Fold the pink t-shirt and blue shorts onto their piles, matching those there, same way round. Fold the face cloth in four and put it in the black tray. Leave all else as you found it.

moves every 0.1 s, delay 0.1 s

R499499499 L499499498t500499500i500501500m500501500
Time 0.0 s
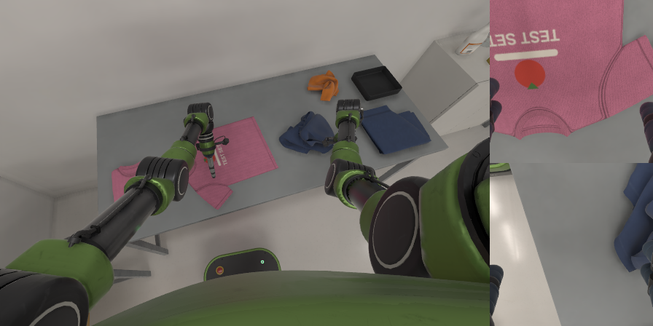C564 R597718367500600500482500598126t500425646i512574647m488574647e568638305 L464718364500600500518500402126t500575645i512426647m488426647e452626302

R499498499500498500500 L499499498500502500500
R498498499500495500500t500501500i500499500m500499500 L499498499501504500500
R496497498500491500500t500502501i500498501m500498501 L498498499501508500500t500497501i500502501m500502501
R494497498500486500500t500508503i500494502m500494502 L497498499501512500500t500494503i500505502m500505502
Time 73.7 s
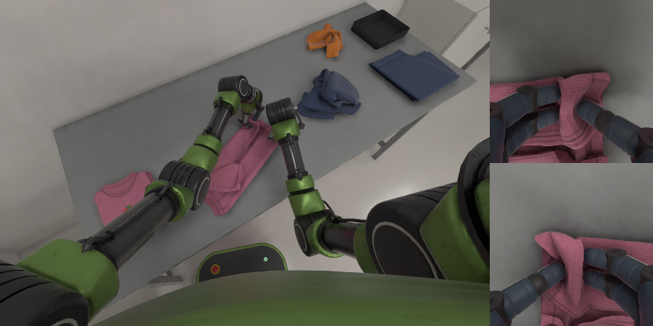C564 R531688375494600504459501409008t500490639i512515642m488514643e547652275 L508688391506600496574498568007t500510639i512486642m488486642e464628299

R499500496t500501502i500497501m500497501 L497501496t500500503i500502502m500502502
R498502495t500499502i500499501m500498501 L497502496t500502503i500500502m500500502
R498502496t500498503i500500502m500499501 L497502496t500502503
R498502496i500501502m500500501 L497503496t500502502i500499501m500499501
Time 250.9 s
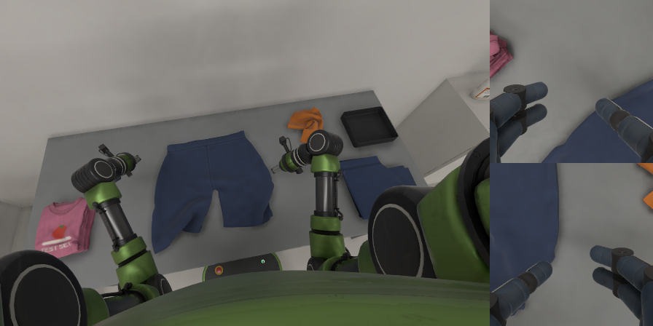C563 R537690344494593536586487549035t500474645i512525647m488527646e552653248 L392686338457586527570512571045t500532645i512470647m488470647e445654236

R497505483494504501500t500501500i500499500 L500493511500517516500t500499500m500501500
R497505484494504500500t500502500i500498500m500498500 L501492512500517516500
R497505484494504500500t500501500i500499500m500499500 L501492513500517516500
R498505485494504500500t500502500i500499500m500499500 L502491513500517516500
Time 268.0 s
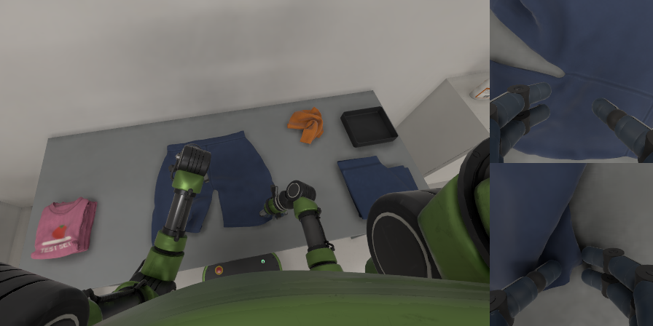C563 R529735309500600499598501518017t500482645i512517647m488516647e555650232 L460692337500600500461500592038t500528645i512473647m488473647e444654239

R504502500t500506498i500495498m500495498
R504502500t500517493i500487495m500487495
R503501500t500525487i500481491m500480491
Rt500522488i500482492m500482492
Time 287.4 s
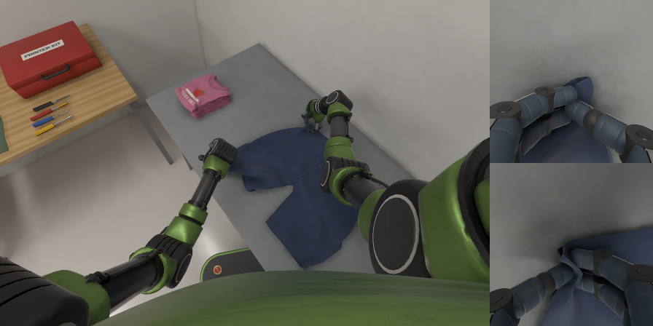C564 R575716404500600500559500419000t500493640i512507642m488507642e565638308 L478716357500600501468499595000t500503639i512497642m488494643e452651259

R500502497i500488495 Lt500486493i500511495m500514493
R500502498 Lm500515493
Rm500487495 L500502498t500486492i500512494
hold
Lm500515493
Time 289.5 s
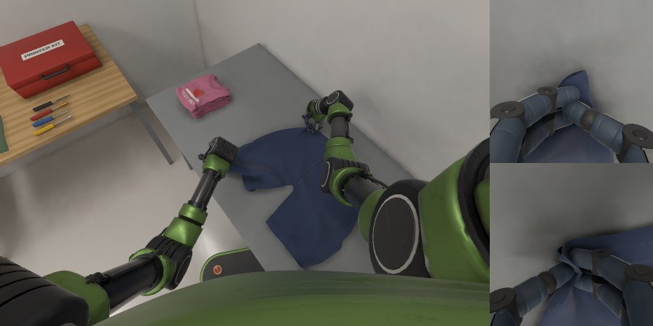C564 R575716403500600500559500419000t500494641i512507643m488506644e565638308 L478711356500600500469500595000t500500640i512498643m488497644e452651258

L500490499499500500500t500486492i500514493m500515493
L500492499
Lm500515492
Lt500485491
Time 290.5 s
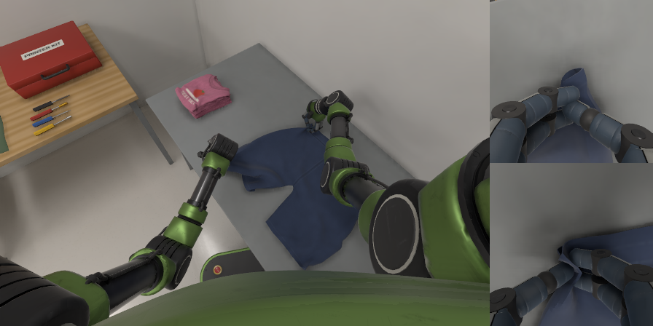C564 R575715403500600500559500419000t500494641i512507644m488506644e565638307 L478707355499600501469499595000t500500640i512499643m488498644e452651258

R502477497 L503480496506501503500
R502474495502500501500i500485493 L503475494507501503500
R503473495502500501500 L504471493507501503500
R503476494 L505470492507502502500
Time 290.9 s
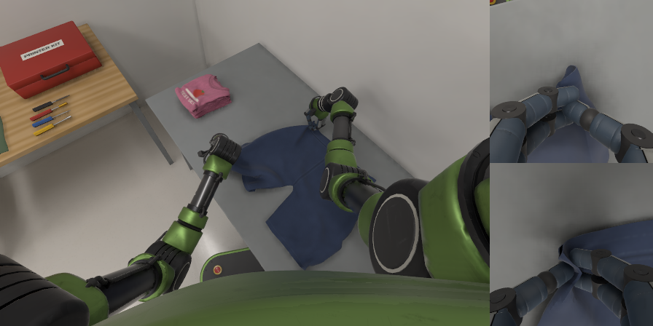C564 R576708402499600502559502419000t500494642i512506644m488506644e564640304 L479701354496600507470492595000t500500640i512499643m488498644e451652255

R503479494501500501500 L506469492506501502500
R504481494501500501500 L507470490506501501500
R504482493501500501500 L508469490505501500500
R505483492501500501500 L508471488505501500500
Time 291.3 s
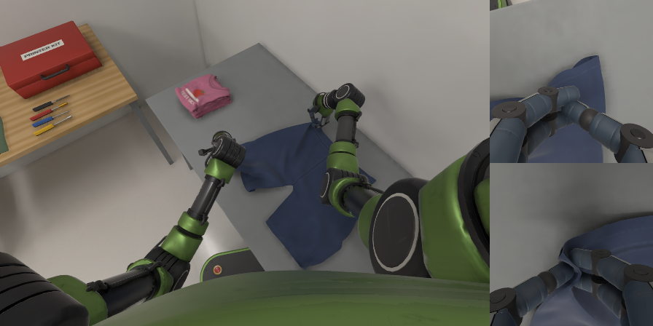C564 R577701400498600504559504419000t500494642i512506644m488506644e565642301 L482690352495599515472484595000t500500640i512499643m488498644e451652251

R504488494501500501500 L506479491
hold
R500497499
Lt500486492i500514493
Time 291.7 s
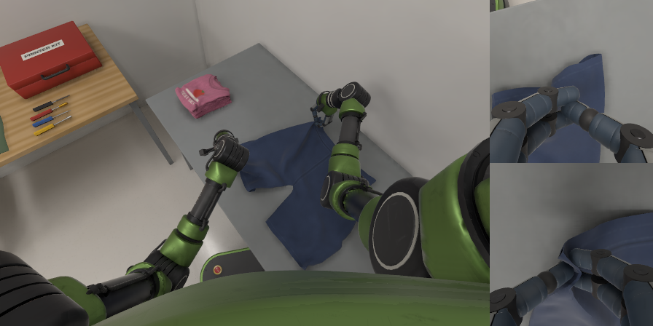C564 R578698399497600504559506419000t500494642i512506644m488506644e565643299 L484684350495598519473481594000t500500640i512499643m488498644e450653249

R499499499 Lt500492496i500509496m500509496
Lt500496499i500505498m500505498
L499500500t500499499i500503498m500503498
L498502502499499499500t500504501i500498500m500498500
L497505506498498499500t500514504i500489502m500489502
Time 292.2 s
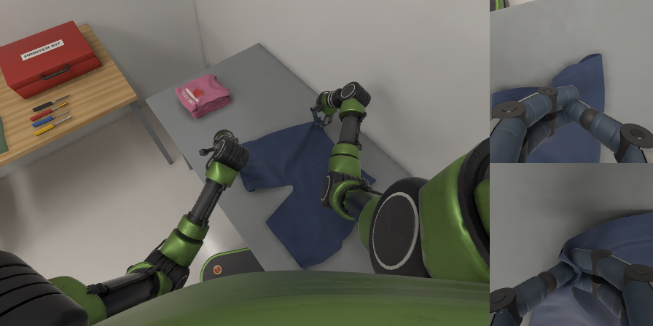C564 R578698399497600504559506419000t500494642i512506644m488506644e565643299 L484684350495598518473481594000t500501641i512497644m488497645e450653249

L497508509497497499500t500512505i500491503m500491503
L497512512496496499500t500516503i500486502m500486502
L496515513495495498500t500505501i500495501m500495501
L496517513495495498500t500509500i500491500m500491500
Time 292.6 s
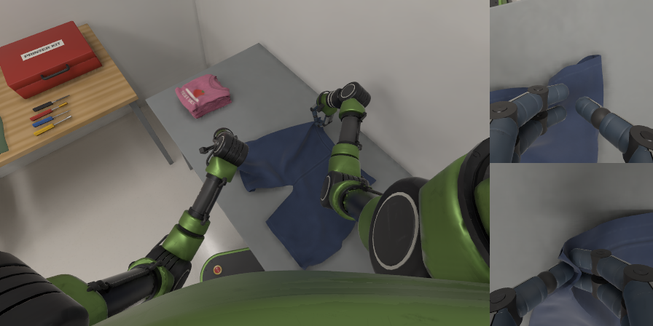C564 R578698399497600504559506419000t500494642i512506644m488506644e565643299 L483686353495599515470484594010t500515645i512487647m488487647e452652253

L496519512495496498500t500503501i500497500m500497500
L497520511496496498500t500507501i500493500m500493500
L497521511496496498500t500502500i500497500m500498500
L498522510497496498500t500504500i500495500m500496500
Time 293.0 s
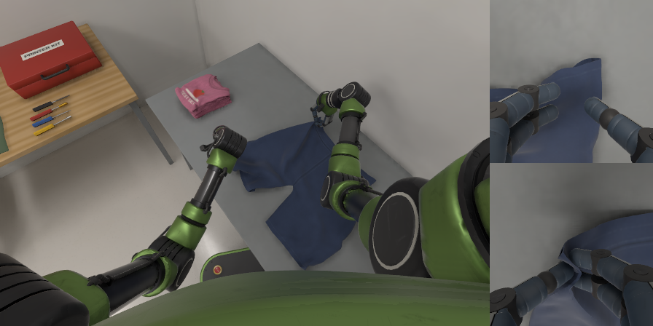C564 R578698399497600504559506419000t500494642i512506644m488506644e565643299 L482693357497600508464491593024t500522646i512480647m488480647e453651258

L498523510497496499500t500501500i500499500m500499500
L498524509497496499500t500502500i500497500m500497499
L498526508497497499500
L499526507497497498500
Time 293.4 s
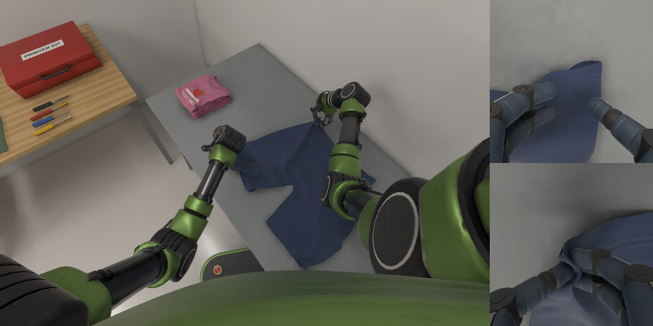C564 R578698399497600504559506419000t500494642i512506644m488506644e565643299 L481702361498600503459496591031t500525646i512476647m488477647e455649264

L499526506t500501500m500499500
L499522505498498499500
L499518503499498499500
L500511501
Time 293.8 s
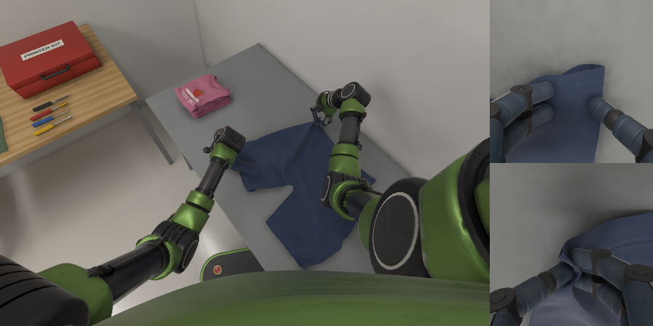C564 R578698399497600504559506419000t500494642i512506644m488506644e565643299 L481710364500600501457499590034t500526646i512475647m488475646e456648267

L500505500
hold
hold
hold
L499500499
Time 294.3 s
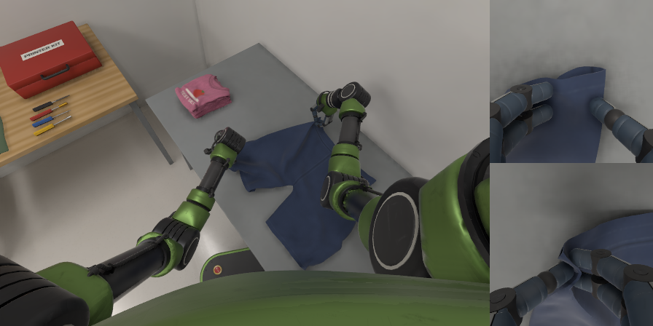C564 R578698399497600504559506419000t500494642i512506644m488506644e565643299 L482713364500600500456500590034t500526646i512475647m488475646e456647269

L499501499
L499502499
L499502499
hold
L499501499i500501499
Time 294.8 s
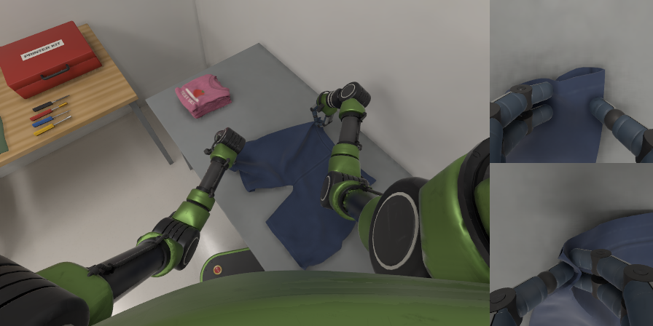C564 R578698399497600504559506419000t500494642i512506644m488506644e565643299 L481714364500600500456500590034t500526646i512475647m488475646e456647269

L499501499
L499502499
hold
Lt500498500m500501500
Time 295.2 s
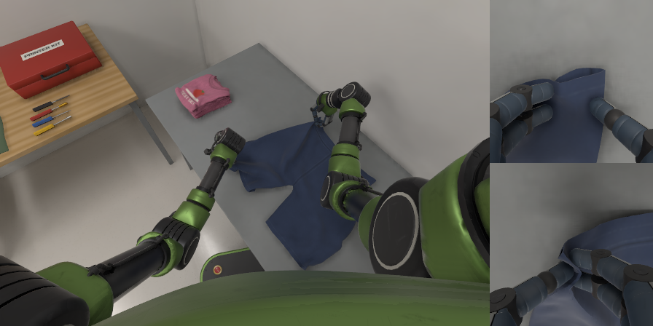C564 R578698399497600504559506419000t500494642i512506644m488506644e565643299 L481714364500600500456500590034t500526646i512476646m488475646e456647269

L499502499t500496499i500502500m500503500
Lt500489497i500507499m500508498
Lt500481493i500514496m500514496
L498501500t500477490i500519494m500519494
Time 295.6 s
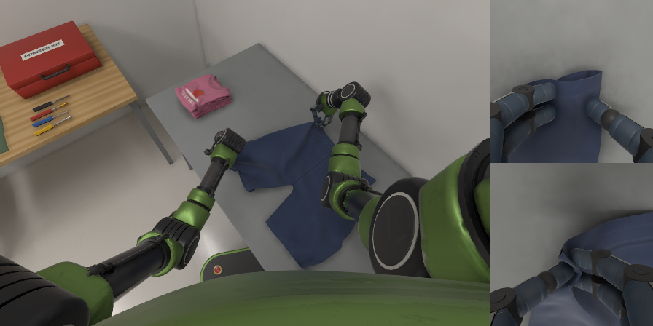C564 R578698399497600504559506419000t500494642i512506644m488506644e565643299 L481715364500600500456500590022t500519644i512479645m488480645e456647269

L498501501t500481491i500517494m500517494
L499501501t500491497i500510497m500510497
L499501501t500496500i500506499m500505499
Lt500498501i500505500m500504500
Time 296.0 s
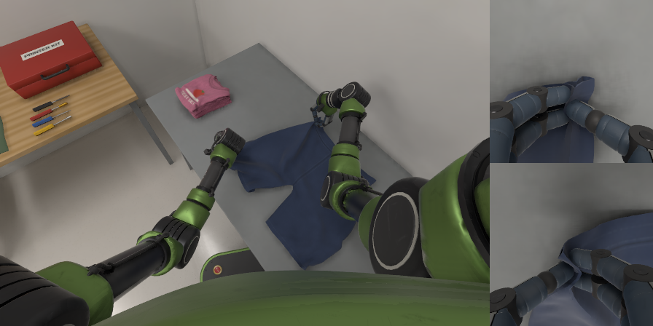C564 R578698399497600504559506419000t500494642i512506644m488506644e565643299 L481716365500600500456500590000t500504638i512491642m488492642e457647269

L498502500t500496500i500506499m500506499
hold
L498503500t500492497i500509497m500509497
L498503500i500510497
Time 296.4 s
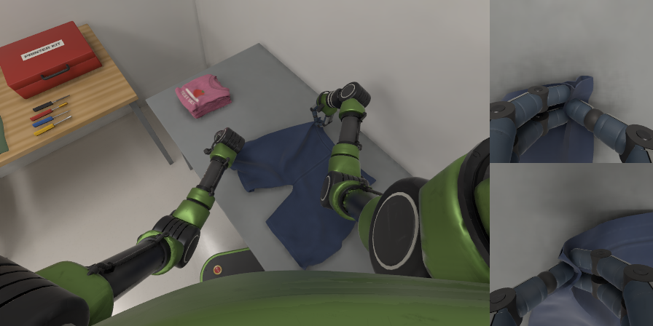C564 R578698399497600504559506419000t500494642i512506644m488506644e565643299 L481715366500600500456500590000t500504640i512491644m488492644e457647270

Lt500487493i500515494m500515494
L499502500t500486492i500515493m500515493
Lt500485492i500516493m500516493
L499503499
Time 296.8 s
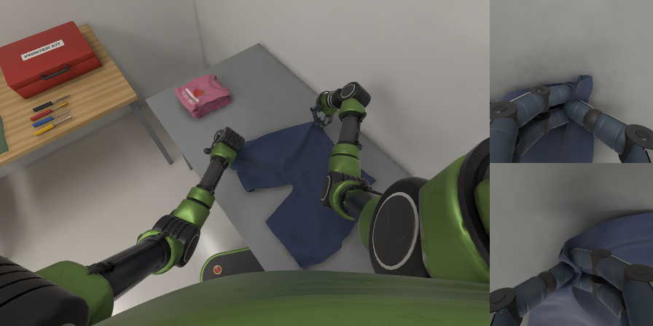C564 R578698399497600504559506419000t500494642i512506644m488506644e565643299 L481715366500600500456500590000t500503640i512492644m488492644e457647270

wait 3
L499499497
L499494496501501501500
L499487494502501501500t500484491i500516492
L499480493503502502500m500516492
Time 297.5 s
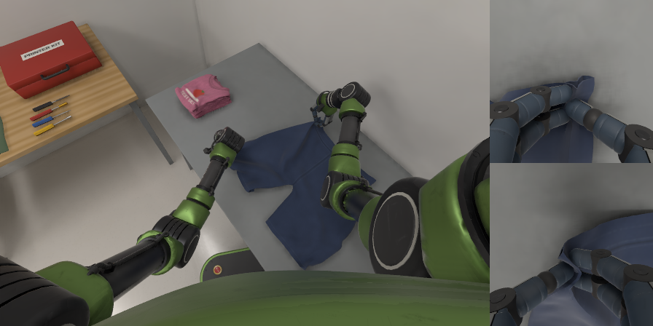C564 R578698399497600504559506419000t500494642i512506644m488506644e565643299 L481714365500600501456499590000t500504640i512492644m488493644e457647270

L499475491504502502500
R500497499 L500473490504502502500
R500497499 L501472488504503502500
L501472487504503502500
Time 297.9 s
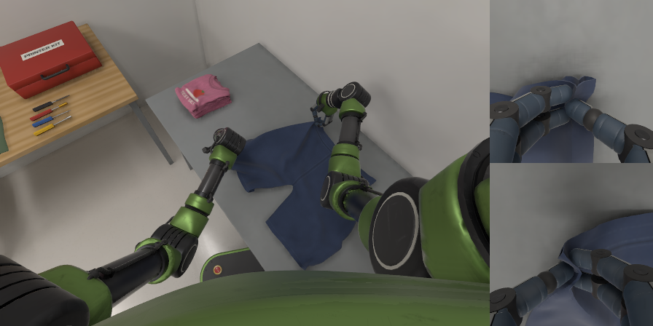C564 R578698399497600504559506419000t500494642i512506644m488506644e565643299 L481706363498600505458494591000t500503640i512492644m488493644e455649265

R499497499 L501473485504503502500
L501473484504503502500
R500496498 L502474483504503502500
R500496497 L503474482504504501500
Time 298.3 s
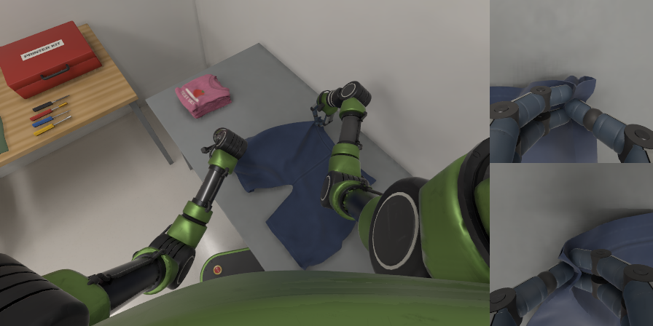C564 R578697399497600504559506419000t500494642i512506644m488506644e565643299 L481697358496599510462489592000t500503640i512492644m488493644e454651259

R501496497501500500500 L504475482504504501500
R500496497 L504475482504503501500
R501495497 L506475483505503501500
R501494497 L507475484505503501500
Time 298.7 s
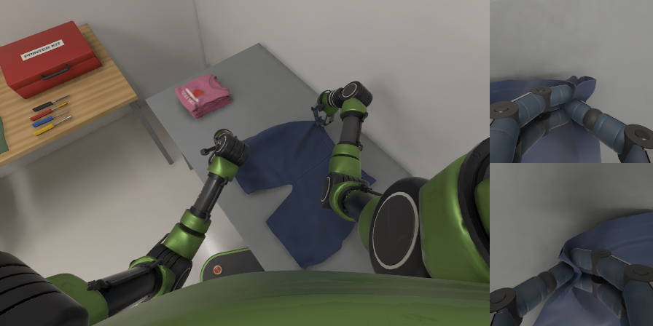C564 R579696398497600505559506419000t500494642i512506644m488506644e565643298 L483688353495599516466483593000t500503640i512492644m488493644e452652253

R502492496 L508474485505503500500
R503490494501500501500 L509474485504502500500
R505488493 L510474485504502500500
R506486491502500501500 L511475485505502500500
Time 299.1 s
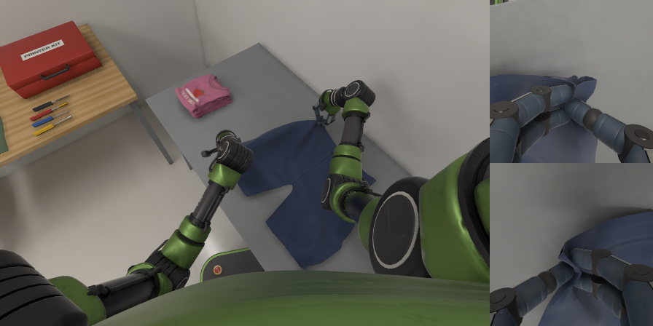C564 R580693397496600506559507419000t500494642i512506644m488506644e565644297 L487678347495597522469477592000t500503640i512492644m488493644e451653248

R506485491502500501500 L511476485505502499500
R506485490 L511477484504502499500
R507486490501500501500 L512477484504502499500
R508487489501500501500 L513478483504502499500
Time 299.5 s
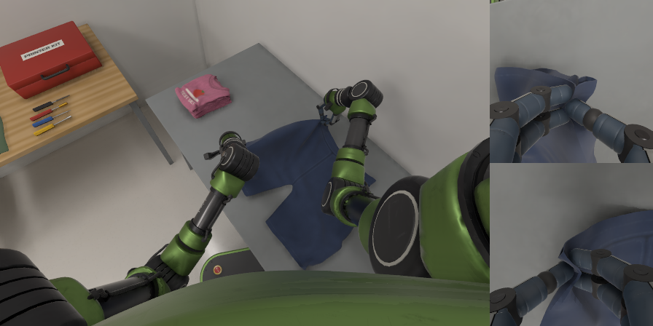C564 R582689394495600508559509419000t500494642i512506644m488506644e566645295 L490671343496596527471473592000t500503640i512492644m488493644e450653246

R509487488501500502500 L514479482504502499500
R509487487 L514480481504502499500
R510488486501500501500 L514481480504502499500
R510488486502500501500 L514482480504502499500
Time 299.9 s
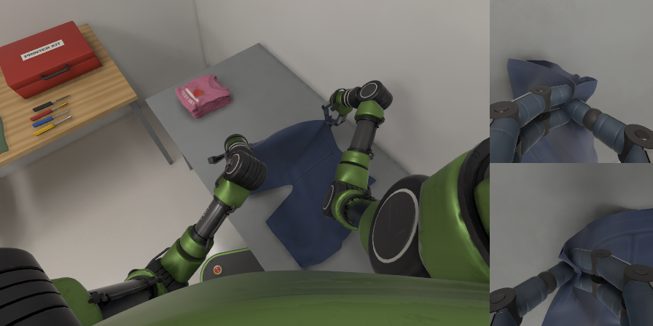C564 R585685390493599509558511420000t500494642i512506644m488506644e567645293 L495664337498595532473469591000t500503640i512492644m488493644e450653244

R510489486 L515483479504502499500
R510490486502500501500 L515484479503502499500
R511490485 L516485478503502499500
R511491484501500501500 L516486478503502499500
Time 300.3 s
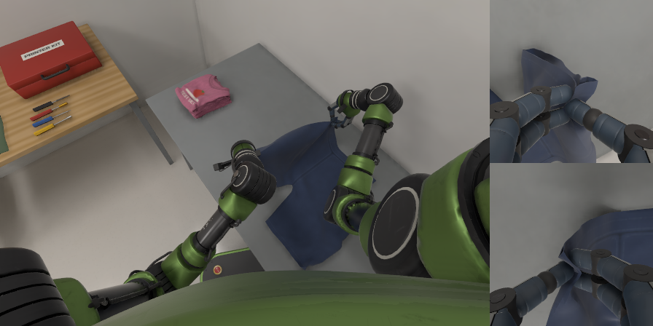C564 R589682386492599511558514420000t500494642i512506644m488506644e567647290 L501659331499593536475465590000t500503640i512492644m488493644e449653243

R512491485501500501500 L517487477503502499500
R511493484501500501500 L517488477503502499500
R512493485501500501500 L517490476503502499500
R511494484501500501500m500486493 L517492476502502500500
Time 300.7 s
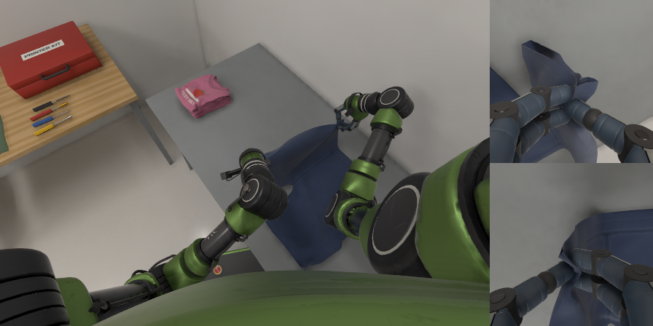C564 R594679380491599513558516420000t500494642i512506644m488506644e568648286 L508654322501592540477461589000t500503640i512493644m488493644e450653242

R512494484502500501500 L517493476502502500500
R511496484 L517494476502502500500
R511496484501500501500 L517495477502502500500
R510496486501500501500 L515496479
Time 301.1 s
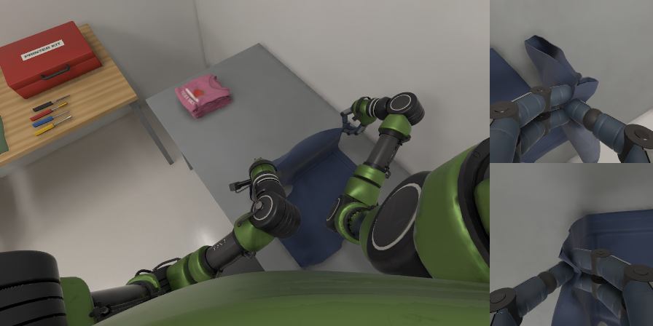C564 R597678376490598514558518420000t500494642i512506644m488506644e568648284 L513652315502591542479459589000t500503640i512493644m488493644e450653241

R509497488 L512497483501501500500
R506498491 L509498487
R503499494 L505499492
L502499495
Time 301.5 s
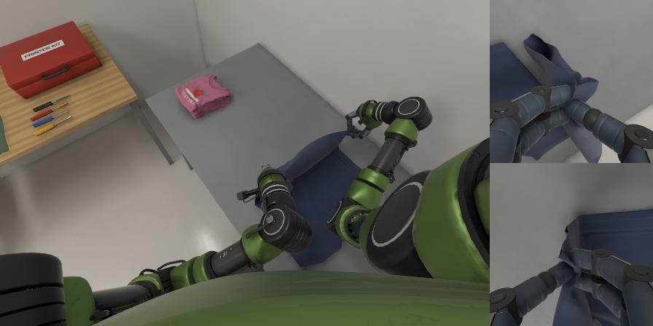C564 R600677373489598515558519420000t500494642i512506644m488506644e569649282 L517651310502590543480458588000t500503640i512493644m488493644e452653241

hold
hold
hold
hold
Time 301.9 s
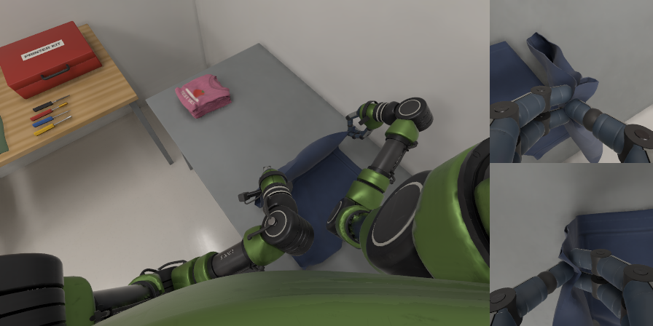C564 R600677372489598515558519420000t500494642i512506644m488506644e569649281 L518651310502590543480458589000t500503640i512493644m488493644e452653241

hold
L498499499
R499498500 L498499500 B499500500
R498498501 L497499501 B498499500
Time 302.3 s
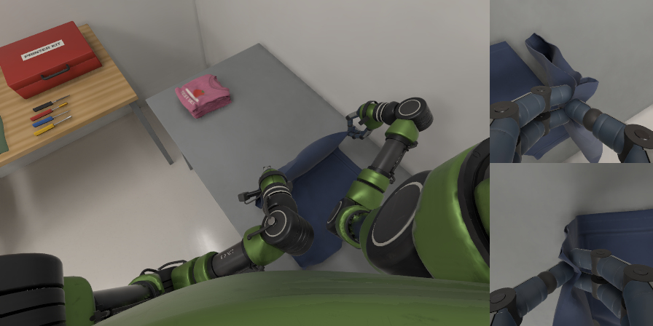C564 R600677372489598515558519420000t500494642i512506644m488506644e569649281 L518651310502590543480458589000t500503640i512493644m488493644e452653241

R497498502 L497499501 B497498500
R497499502 L497499502 B497498500
R496499503 L496500503 B496498500
R495499505 L495500504 B494497500
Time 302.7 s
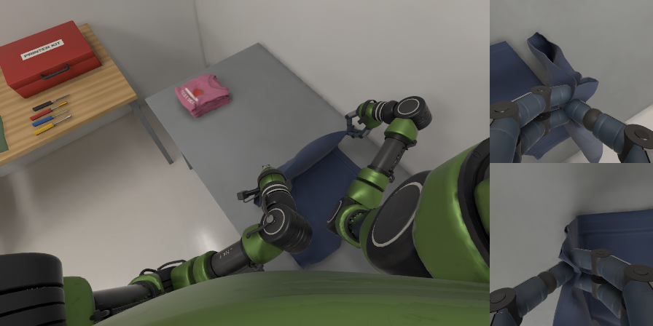C564 R600677373489598515558519420000t500494642i512506644m488506644e569649282 L517651311502590543480458589000t500503640i512493644m488493644e452653241

R494499506 L493499505 B493497500
R494498506 L494499506501500500500 B493497500
R493498507 L493499507 B492496500
R492499508 L492499508 B491495500
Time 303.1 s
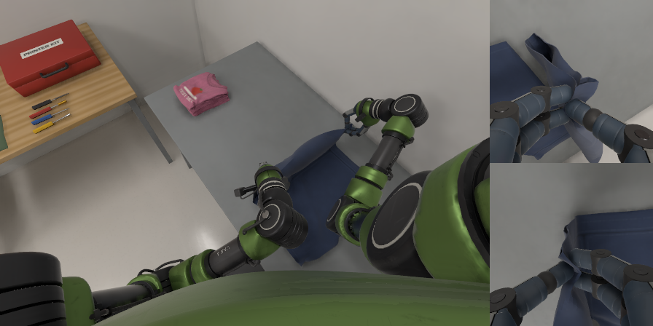C564 R598677376489598515558519420000t500494642i512506644m488506644e569649283 L515651313502590543480458588000t500503640i512493644m488493644e451653241

R492499509501500500500 L492499509 B491495500
R492499509 L491499509 B490495500
R490499511 L490499510 B489495500
R490499511 L489499511 B488494500
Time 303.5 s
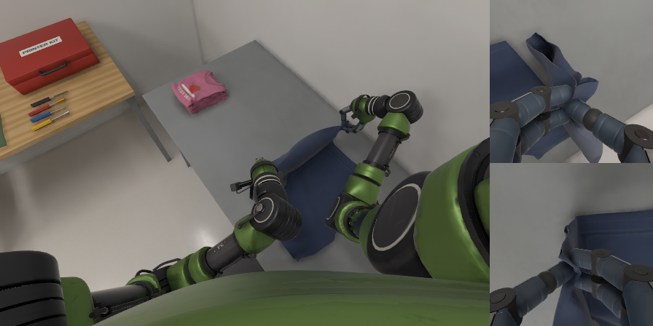C564 R595677379489598515558519421000t500494642i512506644m488506644e568648285 L512651317502590543480458588000t500503640i512493644m488493644e450653241

R489498512 L489499511 B488494500
R489498512 L489499513 B487494500
R489498513 L489499513 B487493500
R488498514 L488499513 B487493500
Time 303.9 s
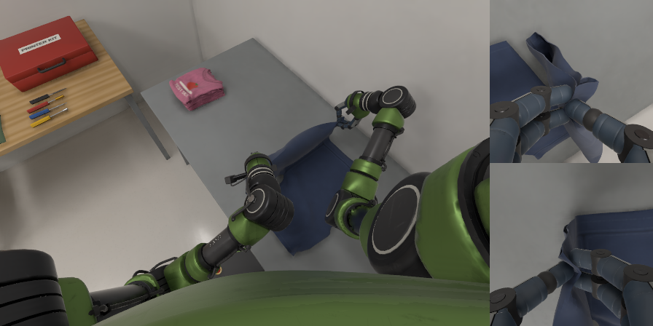C564 R592677384489598515558519421000t500494642i512506644m488506644e568647287 L509651321502590543480458588000t500503640i512493644m488493644e449654242

R488499515 L488499514 B486493500
R487500515 L487500515 B485493500
R487498515 L486499515 B485492500
R487498515 L487499514 B485492500
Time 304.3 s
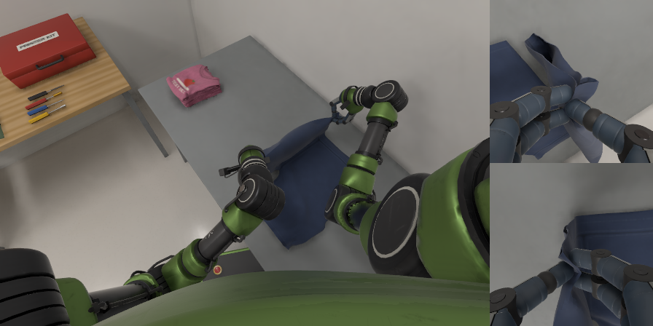C564 R587677390489598516558519421000t500494642i512506644m488506644e568646291 L505651327502590543480458588000t500503640i512493644m488493644e449654242

R487499515 L487499515 B485492500
R487499516 L487499516 B484492500
R486498516 L486499516 B484492500
R487498516 L486499515 B484492500
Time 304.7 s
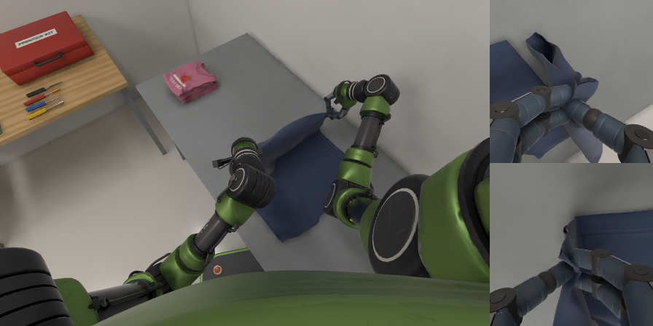C564 R584677395489598515558519421000t500494642i512506644m488506644e567645294 L501651332502590543480458589000t500503640i512493644m488493644e448653243

R486499515 L486499515 B485493500
R487499516 L486499516 B485493500
R486498516 L486499516 B485492500
R486498516 L487499516 B484492500
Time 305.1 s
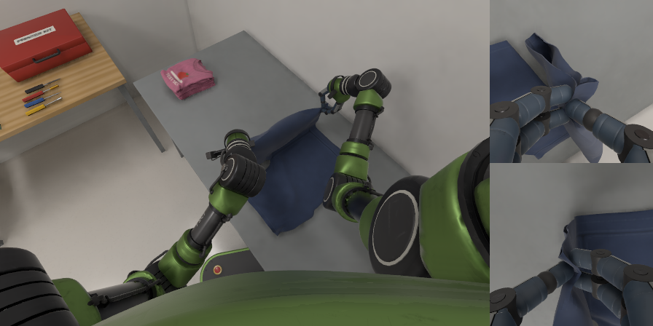C564 R579677401489598516558519421000t500494642i512506644m488506644e566643298 L496651338502590543480458589000t500503640i512493644m488493644e449653244

R487498515 L488499515 B484492500
R487498515 L487499514 B485492500
R488499514 L487499514 B486493500
R488499515 L487499515 B486493500
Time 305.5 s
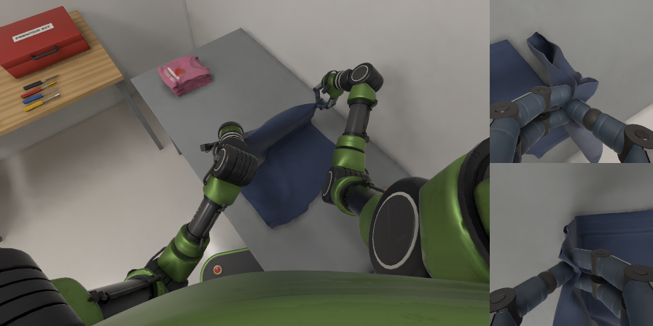C564 R574677407489598516558519421000t500494642i512506644m488506644e566641303 L492651345502590544480458588000t500503640i512493644m488493644e449653246

R487499514 L487500514 B486493500
R488498513 L488499513 B487493500
R489498512 L489499512 B487494500
R489498512 L489498512 B488494500
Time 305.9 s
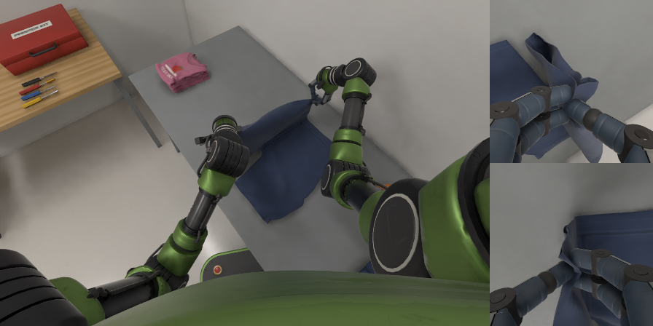C564 R571677412489598516558519421000t500494642i512506644m488506644e565639306 L489651349502590543480458588000t500503640i512493644m488493644e450653247

R489499512 L489499511 B488494500
R490498511 L490499511 B489494500
R491499511 L491500510 B490495500
R492499509 L492499509 B491496500
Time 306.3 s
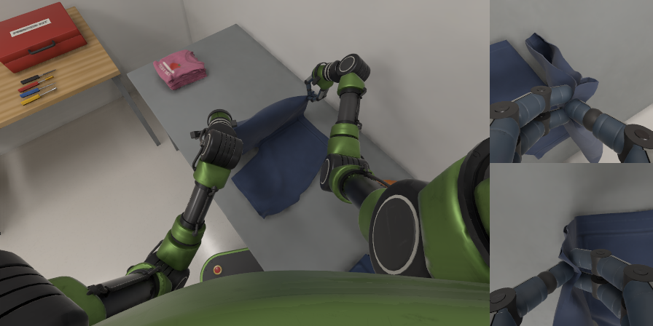C564 R568677416489598516558519421000t500494642i512506644m488506644e564637310 L485651354502590543480458588000t500503640i512493644m488493644e450653249

R492498509 L491499509 B491496500
R492498507 L492499508 B492496500
R493498506 L493499506 B493496500
R494499506 L494499505 B494497500
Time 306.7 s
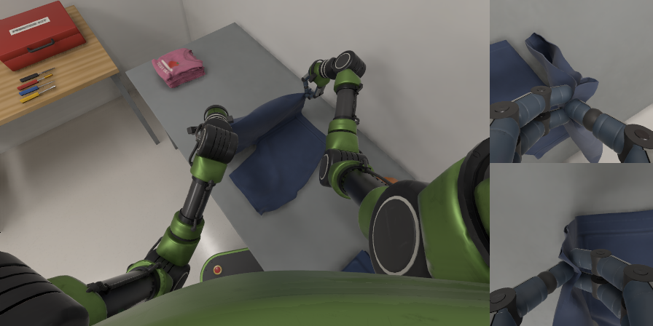C564 R565677419489598516558519421000t500494642i512506644m488506644e564635312 L483651357502590544480458588000t500503640i512493644m488493644e450653251

R495499505 L494499505 B494497500
R495498504 L495499504 B495498500
R496498503 L496499503 B496498500
R497499502 L497499501
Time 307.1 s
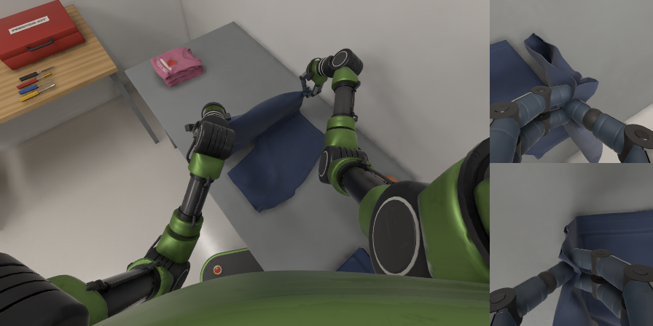C564 R564677422489598516558519421000t500494642i512506644m488506644e563633314 L481651359502590544480458588000t500503640i512493644m488493644e451652252

R498499501 L497499501 B499499500
hold
R499498500
R499498499
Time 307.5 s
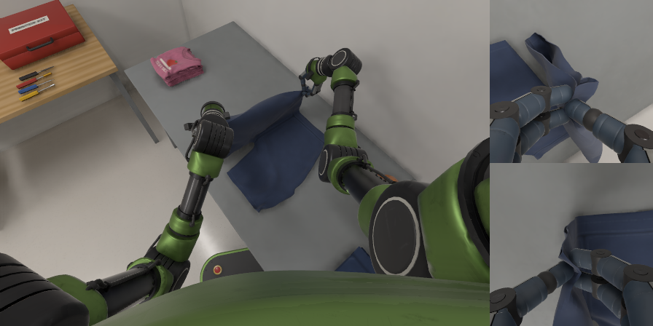C564 R563677422489598516558519421000t500494642i512506644m488506644e563633314 L481651360502590544480458588000t500503640i512493644m488493644e451652252

hold
hold
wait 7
R501498497 L499503497
R502498494 L500508495
